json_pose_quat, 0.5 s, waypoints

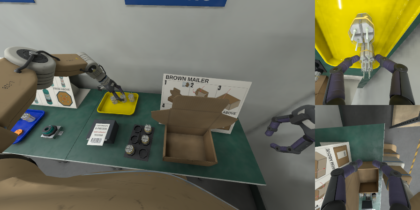R 293 -330 248, 0 0 -100, -100 0 0, 24, tips 0 -21 146, 0 20 147. L 526 354 52, 14 -39 -91, 94 35 -1, 38, tips 0 27 146, 0 -28 146. Base. Head 12 52. Camera 94 16 590, 60 13 -79, 21 -98 0
{"right": {"position": [0.293, -0.330, 0.248], "rotation": [0.002, -0.706, 0.709, -0.001], "gripper": 0.024, "thumb": [0.000, -0.021, 0.146], "index": [0.000, 0.020, 0.147]}, "left": {"position": [0.526, 0.354, 0.052], "rotation": [0.170, 0.557, 0.804, -0.122], "gripper": 0.038, "thumb": [0.000, 0.027, 0.146], "index": [0.000, -0.028, 0.146]}, "base": [0.000, 0.000, 0.000], "head": [0.209, 0.908]}

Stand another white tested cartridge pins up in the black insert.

{"right": {"position": [0.293, -0.330, 0.247], "gripper": 0.025}, "left": {"position": [0.521, 0.350, 0.070], "rotation": [0.169, 0.564, 0.799, -0.123], "gripper": 0.015, "thumb": [0.000, 0.009, 0.140], "index": [0.000, -0.001, 0.138]}, "head": [0.208, 0.906]}
